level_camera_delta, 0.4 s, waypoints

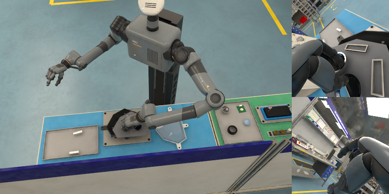R -606 1213 944, -47 62 -63, -37 -79 -50, 44, tips 17 5 124, 27 87 125, 6 44 75, -13 40 67. L -114 1333 704, -2 100 0, 100 2 5, 17, tips 17 -30 123, 25 -64 124, 6 -63 124, -14 -43 56. Base. Camera 2322, -2 82 57, 100 2 0

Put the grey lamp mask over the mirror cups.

R500500500500500500501t500500500i500500500m500500500r500500499 L472500527500499500485t504472489i499515495m500513494r500500500 B500500500
